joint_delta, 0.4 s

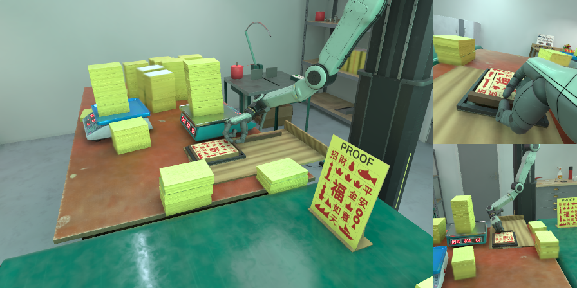R joints 80 20 46 67 -74 -77, 377 -405 821, 46 36 -81, 87 -36 33, 0, tips 23 42 129, 24 68 131, 8 53 80, -14 50 71. Torso joints 789. Base. Camera 1111 614 1439, -48 -76 -44, -83 55 -4

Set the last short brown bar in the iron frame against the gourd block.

R500508471506508480500t500503498i500496498m500500500r500500500 B500500500
